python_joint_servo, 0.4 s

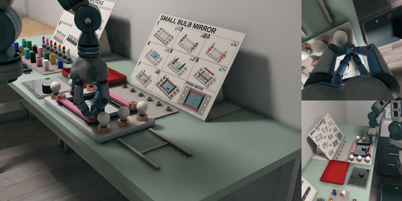R joints 28 2 5 146 0 30 -144, 406 -192 67, 0 0 -100, -41 91 0, 14, tips 0 -17 157, 17 0 157, 0 16 157, -15 0 157. Torso joints 589. Camera -69 -1047 501, 58 72 -38, 79 -62 4
arm.servo_j([0.492, 0.030, 0.080, 2.543, -0.003, 0.517, -2.510])
arm.gripper.move(0.014)
arm.move_thumb(0.000, -0.017, 0.157)
arm.move_index(0.017, 0.000, 0.157)
arm.move_middle(0.000, 0.016, 0.157)
arm.move_ring(-0.015, 0.000, 0.157)
torso.move(0.589)

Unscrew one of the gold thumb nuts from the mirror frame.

arm.servo_j([0.470, 0.059, 0.062, 2.541, 0.007, 0.539, -2.408])
arm.gripper.move(0.016)
arm.move_thumb(0.000, -0.018, 0.157)
arm.move_middle(0.000, 0.017, 0.157)
arm.move_ring(-0.018, 0.000, 0.157)
